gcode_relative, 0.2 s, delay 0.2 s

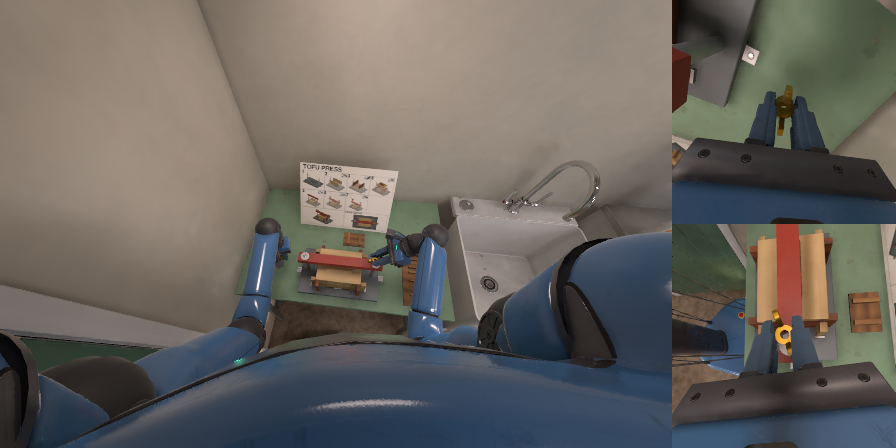R 391 -194 204, 9 65 -75, 99 -14 0, 20. L 497 155 100, 0 0 -100, -2 100 0, 21. Base. Camera 99 -10 943, 53 -7 -85, -14 -99 0

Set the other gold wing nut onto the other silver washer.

T1 G91 G1 X-0.2 Y-0.5 Z-0.2 A0.0 B0.0 C0.0 S0.0
T2 G91 G1 X-9.1 Y-21.2 Z34.2 A-0.2 B0.2 C-5.5 S0.4
